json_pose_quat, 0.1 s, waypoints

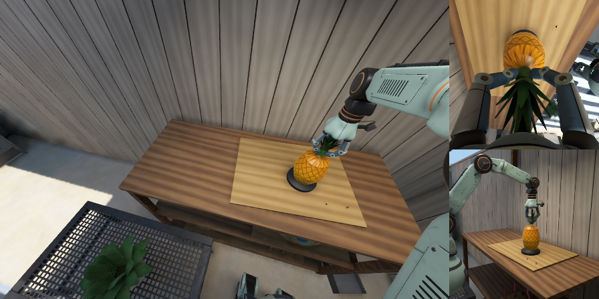R 528 23 240, 0 0 -100, -98 19 0, 23, tips 0 -19 146, 17 10 145, -17 10 145. Base. Camera 44 239 672, 61 24 -76, 37 -93 0
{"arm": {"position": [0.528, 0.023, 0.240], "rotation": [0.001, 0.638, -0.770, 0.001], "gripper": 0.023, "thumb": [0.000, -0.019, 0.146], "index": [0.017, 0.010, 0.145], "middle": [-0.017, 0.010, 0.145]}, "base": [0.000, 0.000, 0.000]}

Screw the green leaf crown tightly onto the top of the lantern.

{"arm": {"position": [0.528, 0.023, 0.237], "rotation": [0.000, 0.635, -0.772, 0.001], "gripper": 0.009, "thumb": [0.000, 0.000, 0.136], "index": [-0.003, -0.003, 0.132], "middle": [0.004, -0.005, 0.131]}, "base": [0.000, 0.000, 0.001]}
